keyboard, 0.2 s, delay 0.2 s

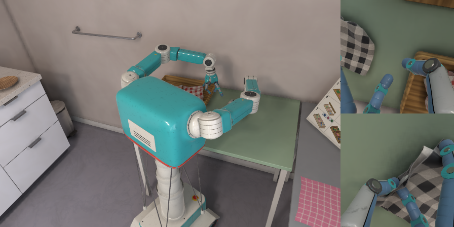R 401 1067 1320, -1 100 1, -74 -1 67, 0, tips 0 -5 123, 76 0 122, 0 7 121, -75 0 122. L 186 950 1383, 7 99 -8, -86 2 -52, 22, tips 0 18 123, 96 0 108, 0 -18 124, -92 0 112. Base. Camera 1095, -6 62 78, 100 9 0

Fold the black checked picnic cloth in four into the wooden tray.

R> d6 r1 s2 q1 L> x1
